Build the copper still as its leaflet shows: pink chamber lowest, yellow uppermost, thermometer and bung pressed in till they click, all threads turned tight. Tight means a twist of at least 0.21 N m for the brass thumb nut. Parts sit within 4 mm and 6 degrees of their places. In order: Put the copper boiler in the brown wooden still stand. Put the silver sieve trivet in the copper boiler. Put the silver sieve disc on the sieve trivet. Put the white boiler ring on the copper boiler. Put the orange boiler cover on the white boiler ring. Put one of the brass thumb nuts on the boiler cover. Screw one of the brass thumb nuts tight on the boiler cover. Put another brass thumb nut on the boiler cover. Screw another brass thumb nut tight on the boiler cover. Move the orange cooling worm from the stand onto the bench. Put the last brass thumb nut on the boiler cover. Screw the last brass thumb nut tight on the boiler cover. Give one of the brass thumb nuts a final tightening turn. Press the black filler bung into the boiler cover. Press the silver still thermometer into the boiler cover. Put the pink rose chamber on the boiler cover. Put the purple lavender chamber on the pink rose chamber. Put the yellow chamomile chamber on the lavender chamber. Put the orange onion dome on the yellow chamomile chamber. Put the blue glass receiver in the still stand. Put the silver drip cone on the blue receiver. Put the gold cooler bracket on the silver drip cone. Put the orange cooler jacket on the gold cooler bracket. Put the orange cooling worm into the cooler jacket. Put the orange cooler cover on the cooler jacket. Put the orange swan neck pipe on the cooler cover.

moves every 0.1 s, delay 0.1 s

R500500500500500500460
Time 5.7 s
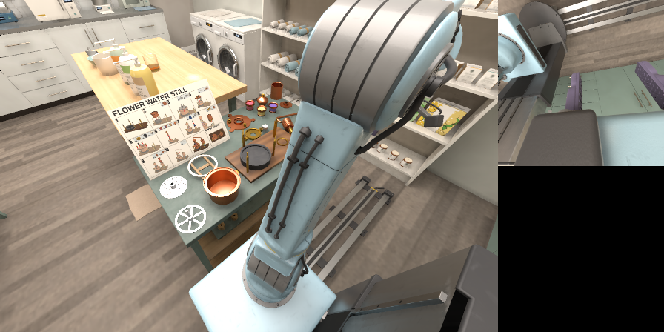C549 R585584352500600499577501564072e526519297

R495502504500500500460
R487505511500500499460
R477510519501500499463
R468513526502500499500
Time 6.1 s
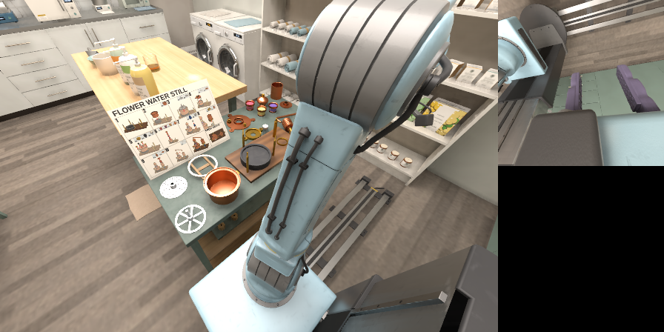C549 R581585355501600500577500564041e525519297

R461516529501500499500
R459517528501500498500
R458517526502500498500
R457517523502500498500
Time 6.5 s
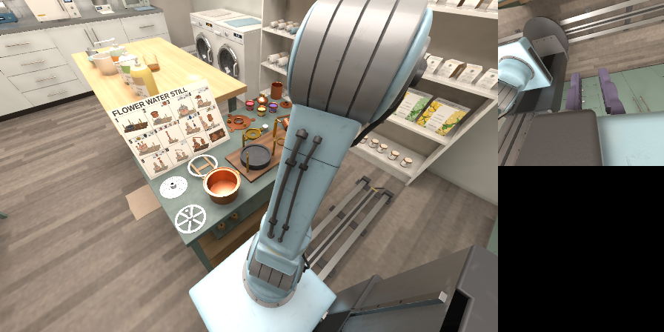C549 R564592367503600502576497564024e523519298

R456518521
R455519519502500499500
R455519516502500499500
R453519513502500498500
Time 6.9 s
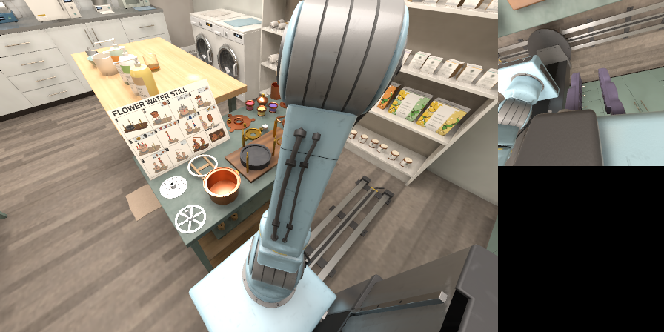C549 R547600375505600504576494564024e520519301

R454520509
R453520505502500499500
R452521502502500499500
R452521498501500498500
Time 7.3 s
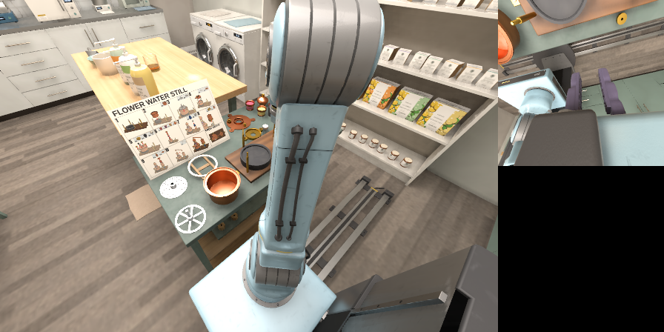C549 R523609380508599507576490564024e517520304

R453520494501500498500
R453520490502500499500
R455520486502500499500
R456520483501500498500
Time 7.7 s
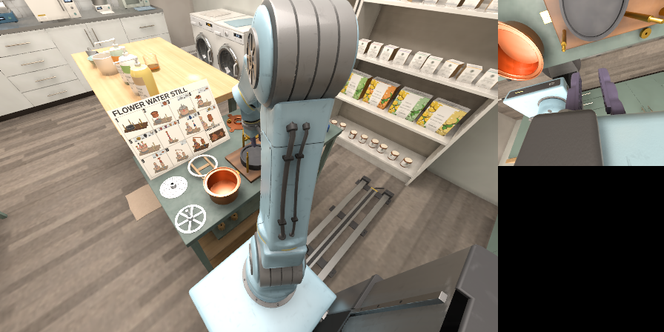C549 R503619377511599509576486564024e512520307

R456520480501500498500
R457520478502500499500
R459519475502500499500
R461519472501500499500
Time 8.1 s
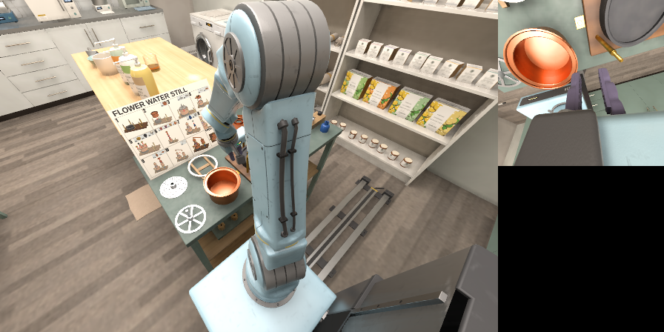C549 R483628368513598511575482563024e506521309

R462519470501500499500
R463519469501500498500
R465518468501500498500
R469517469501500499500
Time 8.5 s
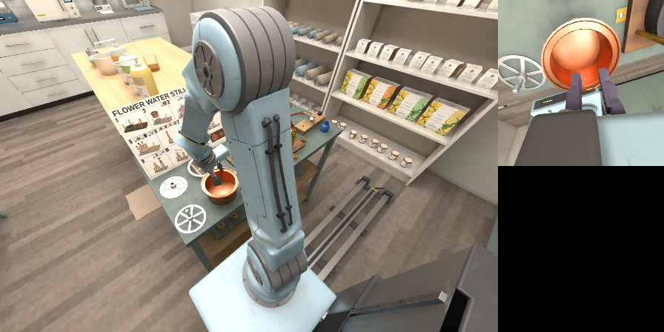C549 R467636354516598513574479563024e497523310

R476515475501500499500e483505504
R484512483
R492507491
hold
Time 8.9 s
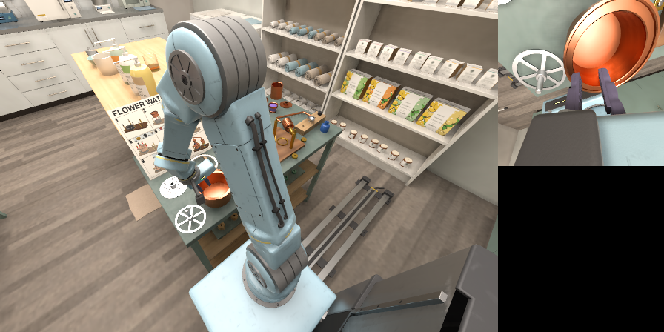C549 R457642345518597515574477563024e489525312

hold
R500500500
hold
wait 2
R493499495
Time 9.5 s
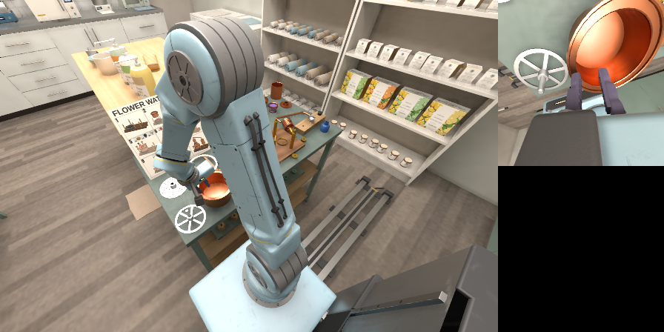C549 R457642344517597514574477563024e488525312

R487499491
R490507493501500500500
R496518498
R502529502
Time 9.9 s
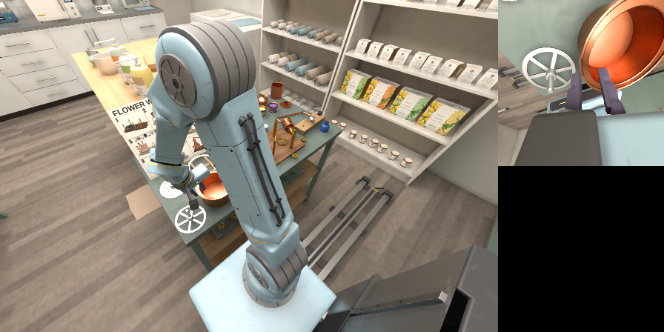C549 R453644342517597515574477563024e486526312

R505533505
R506526505
R505515504
R503506502
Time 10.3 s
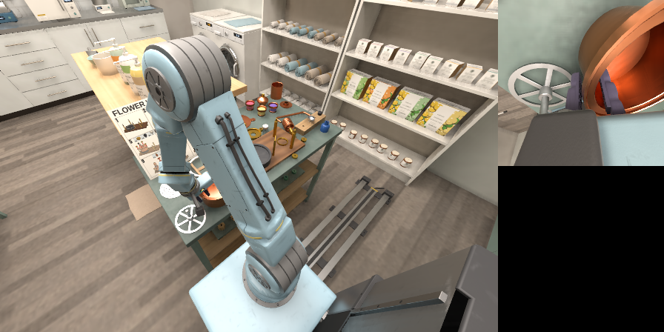C549 R455656343518597515574477563024e477532319

hold
hold
R500500500500500500476
hold
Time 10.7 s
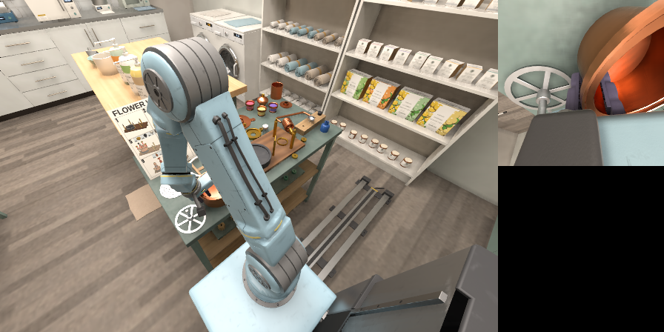C549 R456657344517597515574477563024e476532319

hold
hold
hold
hold
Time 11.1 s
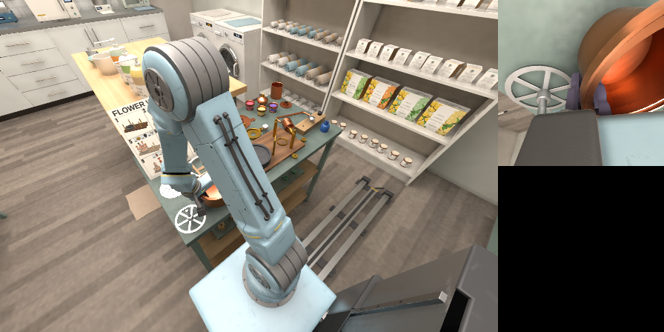C549 R456657344517598515574478563013e476532320

hold
hold
R500492501501501499500
R501482501501502499500
R503467503501504499500
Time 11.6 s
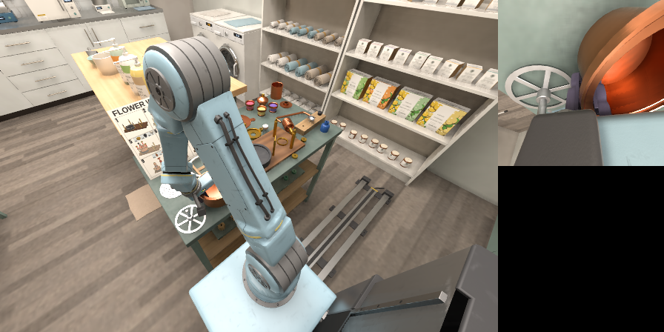C549 R456656344517598514575478563013e478532319

R504454506500506499500
R508450512500507500500
R512452517501507500500
R517457524501507499500
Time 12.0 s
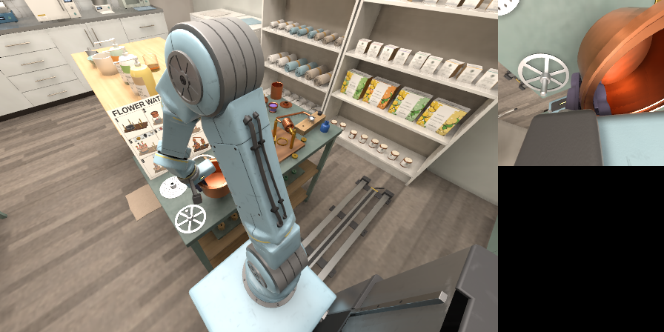C549 R458639347518598513580478556013e490525311

R521461529500507499500
R524466533500507499500
R525471535501507499500
R526476538501507499500
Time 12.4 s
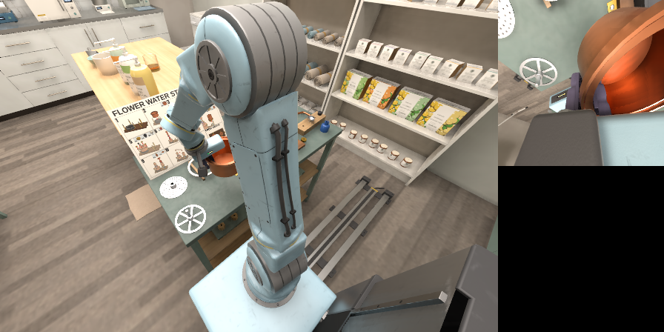C549 R466622359519598510586479547013e500521306

R528480540501507499500
R528487541501507499500
R529493541501507499500
R528505540500507498500
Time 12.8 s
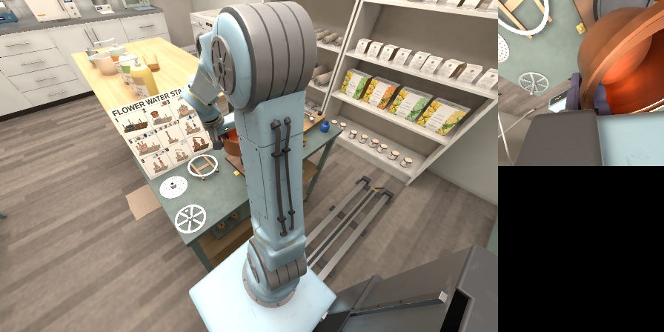C549 R478614376519598508590479538013e503522310

R526517537500508498500
R520531529501508498500e499514535
R515540520502507498500
R509543512501507499500
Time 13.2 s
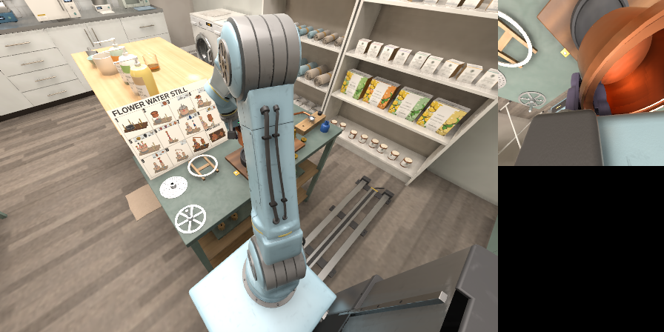C549 R490622392521598505594478527013e503527324

R503541506500506499500
R501531502501504498500
R500520500501503498500
R500508499
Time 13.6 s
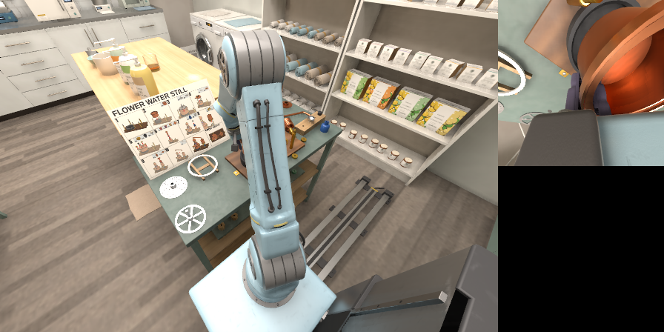C549 R492640395521598504596478519013e500534336

hold
hold
R500498500500500498500
hold
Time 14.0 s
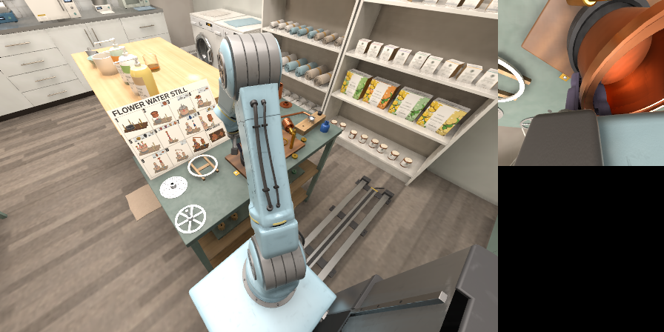C549 R492642395522598504596478517013e499535338

hold
R500498499501500498500
hold
hold
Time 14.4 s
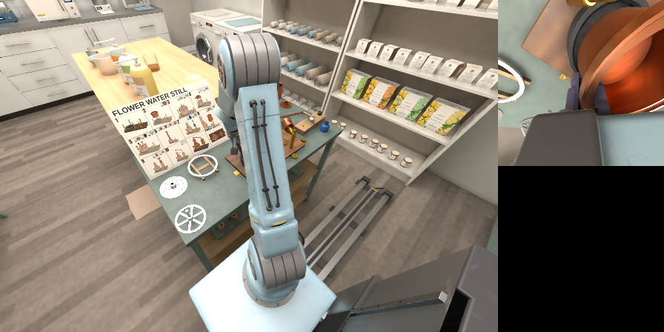C549 R492642395523597504596477517013e499535338

hold
R500503502
R499509503500500500500
R499511502
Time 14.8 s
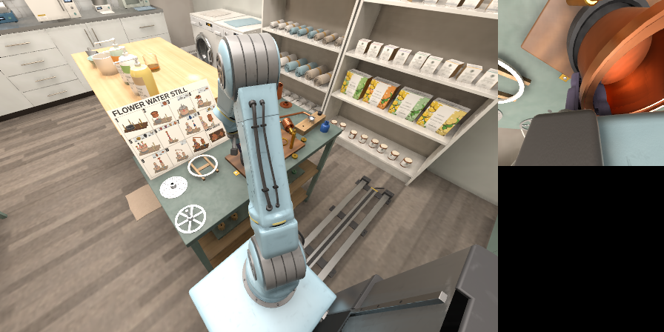C549 R492643396523597505596477517013e498535338

R501508500
R501503500
hold
hold
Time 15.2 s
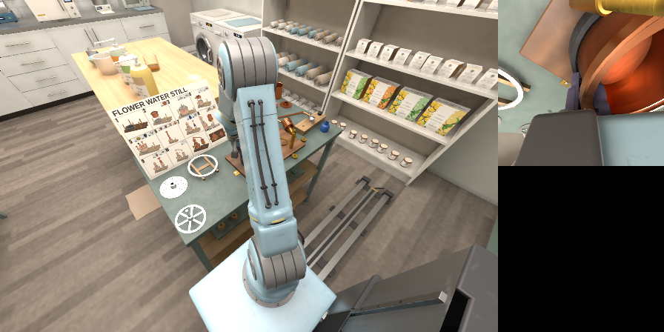C549 R492647396522598504596478517013e498537341

hold
hold
R500500500501500500511
hold
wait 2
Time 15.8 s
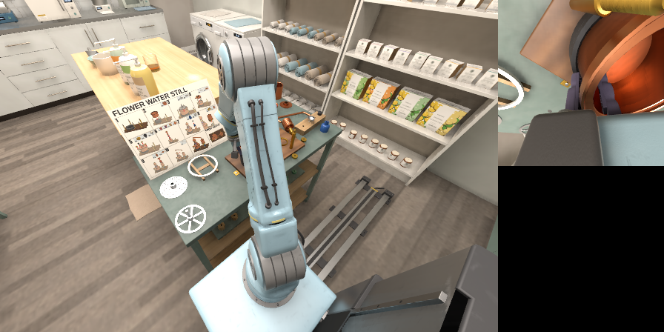C549 R492647396521598505596478517024e498537341

R499497499
R496490499
R493481499
R493474498
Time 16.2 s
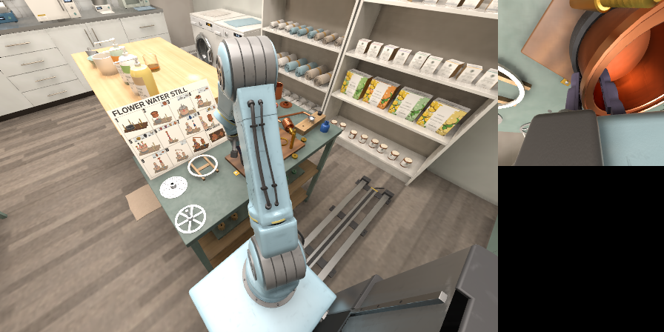C549 R491645396522597505596478517024e498536339

R493473497499500500497
R494477497499500500497
R490485490499498501500
R483494477498495502500
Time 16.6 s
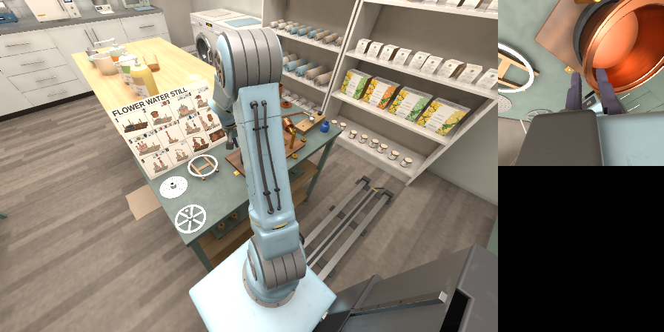C549 R488634395522598505596478517021e499532333

R476500466498492503500
R472504459498491503500
R471506456497491503500
R470507456497491504500
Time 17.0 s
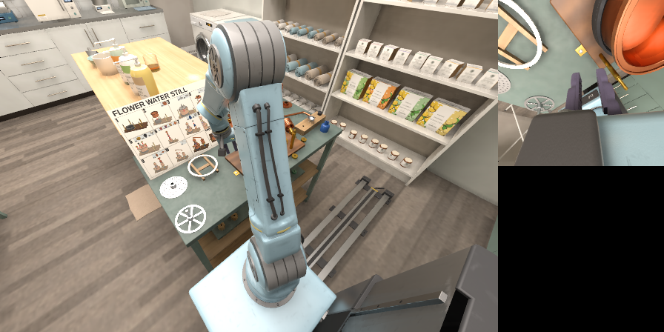C549 R479633382518598504594482528021e498528325

R470508455498491504500
R471508455498490504500
R471508455497490504500
R470508455497491504500
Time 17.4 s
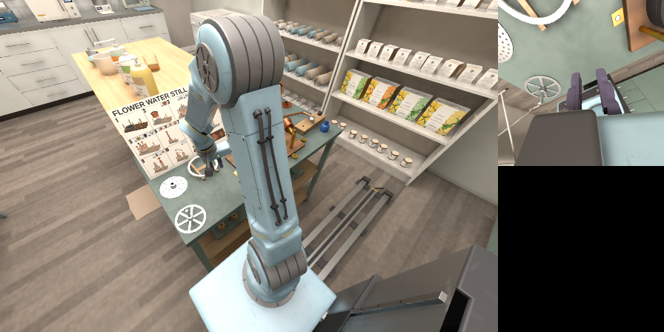C549 R466637362512599503590488542021e495526318

R470508456498491504500
R470508456498490504500
R472507457499491504500
R473507459499491504500
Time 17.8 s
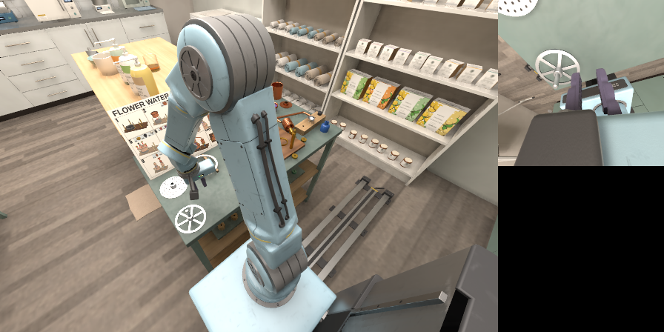C549 R452640342505600501584495555021e491525313

R478506465499492504500
R485505477499495503500
R491503487499497501500
R496501495
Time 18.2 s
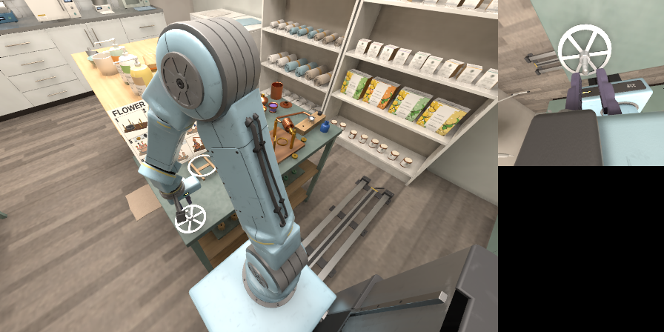C549 R443643328500600500577500564021e487525310

hold
hold
hold
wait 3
R505502500
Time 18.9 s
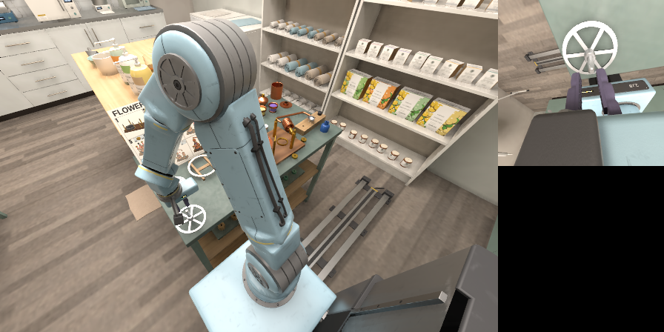C549 R442643326500600500576500564021e486525310

R509506499
R507515499
R503521500e487508514
R502519501
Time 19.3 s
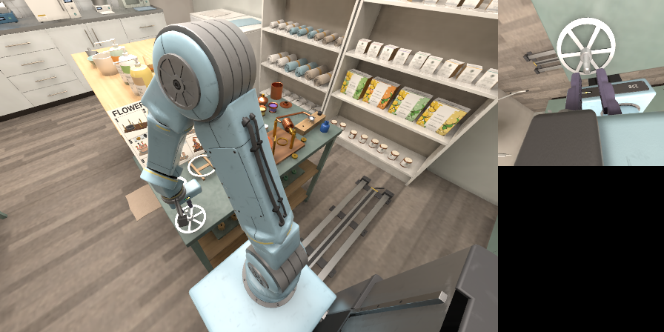C549 R444646326500600500576500564021e485526311

R502512502
R501506501
hold
R501500500
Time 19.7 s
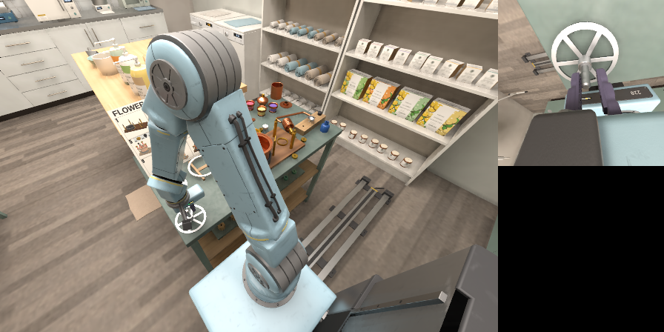C549 R445652326500600500576500564021e481529315

R500500500500500500479
R500500500
hold
hold
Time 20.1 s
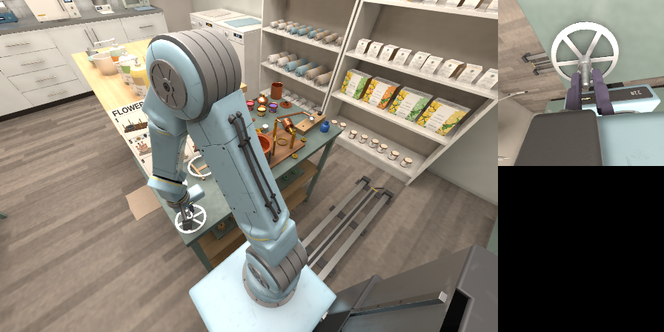C549 R445652326500600500576500564012e481529315

hold
hold
hold
hold
R500491501
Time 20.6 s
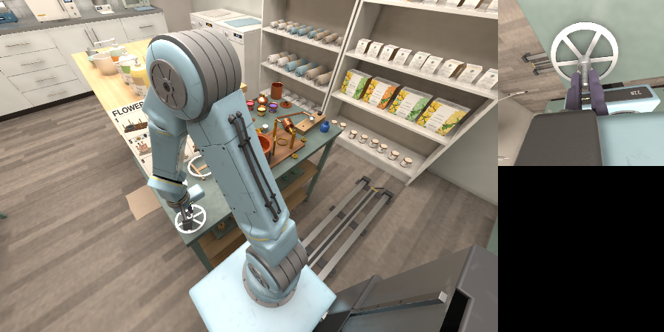C549 R445652326500600500576500565011e481529315

R501480502
R505468509
R508460519
R514459529
